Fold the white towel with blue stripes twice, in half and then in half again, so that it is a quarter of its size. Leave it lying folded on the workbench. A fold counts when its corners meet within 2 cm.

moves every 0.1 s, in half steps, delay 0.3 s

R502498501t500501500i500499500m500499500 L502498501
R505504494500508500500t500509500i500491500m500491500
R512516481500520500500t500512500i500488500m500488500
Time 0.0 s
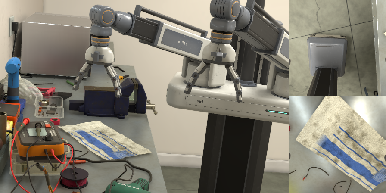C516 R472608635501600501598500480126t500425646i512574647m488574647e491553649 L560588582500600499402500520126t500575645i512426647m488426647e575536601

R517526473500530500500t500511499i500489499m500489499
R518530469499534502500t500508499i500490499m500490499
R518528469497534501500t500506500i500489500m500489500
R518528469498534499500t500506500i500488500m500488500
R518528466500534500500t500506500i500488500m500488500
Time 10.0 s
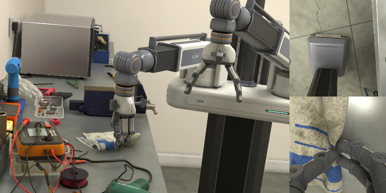C516 R495637598500600500557500418000t500492645i512507646m488506646e509576619 L560588581500600499402500520126t500575645i512426647m488426647e575536600

R502490501i500506500m500507500
R505472494500506500500
R509454491500512500500
R506454497500522500500
R499464506500532500500
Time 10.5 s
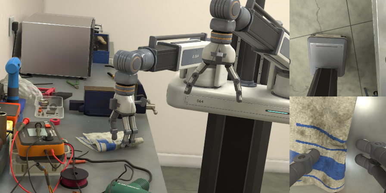C516 R495635598500600500557500418049t500466645i512532647m488532647e510574619 L560588581500600499402500520126t500575645i512426647m488426647e575536600

R494474512498536499500
R492482516498536499500
R491486518500536500500
R489488517500538500500
R488490519500538500500
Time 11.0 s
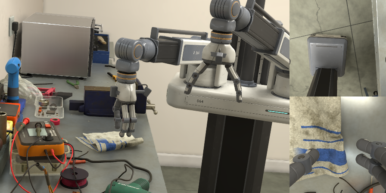C516 R494626599500600500534500406049t500466645i512533647m488533647e509567620 L560588581500600499402500520126t500575645i512426647m488426647e575536600

R490490520500536500500
R490492520500536500500
R491492518500536500500
R491494518500536500500
R492494516500536500500
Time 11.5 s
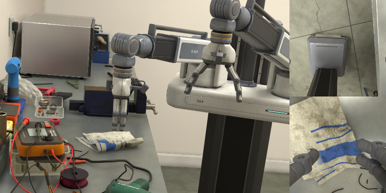C516 R491624603500600500499500400049t500466645i512533647m488533647e506565624 L560588581500600499402500520126t500575645i512426647m488426647e575536600

R492496516500536500500
R493496514500536500500
R493496514500536500500
R494496512500536500500
R494498512500536500500
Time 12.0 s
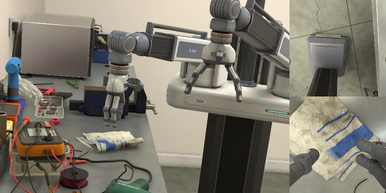C516 R488623607500600500466500406049t500466645i512533647m488533647e504565627 L560588581500600499402500520126t500575645i512426647m488426647e575536600

R494498512500536500500
R494498512500536500500
R494496511500536500500
R494496511500536500500
R497498510500534500500
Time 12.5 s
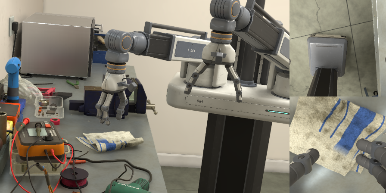C516 R486623611500600500436500423049t500466645i512533647m488533647e503565630 L560588581500600499402500520126t500575645i512426647m488426647e575536600

R499498506500520500500
hold
hold
hold
R502504517499496502500
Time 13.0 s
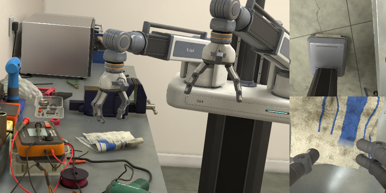C516 R485623612500600500418500443049t500466645i512533647m488533647e502565631 L560588581500600499402500520126t500575645i512426647m488426647e575536600

R502512535496490503500
R504524549496484503500
R505534556498480504500
R503542556498482504500
R503544551498486504500
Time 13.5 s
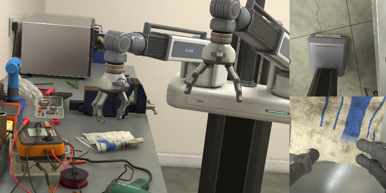C516 R485626619499600499422498437049t500466645i512533647m488533647e503568638 L560588581500600499402500520126t500575645i512426647m488426647e575536600

R503536538499490502500
R503526524499494502500
R501512512
hold
R502498501
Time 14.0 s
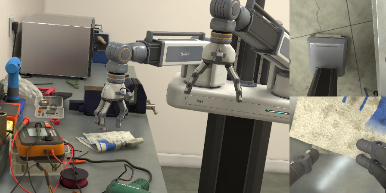C516 R485637630497600497430496428049t500466645i512533647m488533647e506576649 L560588581500600499402500520126t500575645i512426647m488426647e575536600

hold
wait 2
R500506500
R500514500
R500516500
R500512500
